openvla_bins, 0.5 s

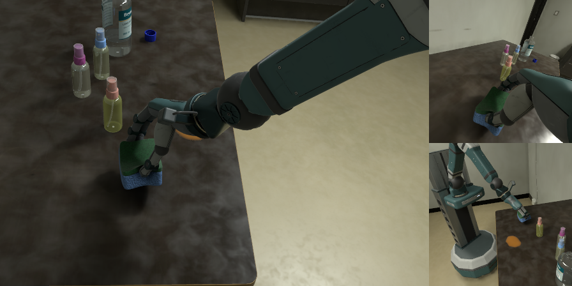R -121 16 768, -54 72 43, -34 -66 67, 61, tips 15 9 124, 21 83 125, 4 87 125. Camera 621, 12 -72 -68

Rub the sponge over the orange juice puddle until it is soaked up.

203 111 174 123 155 154 127 128 127 128 128 129 128 128 128 128
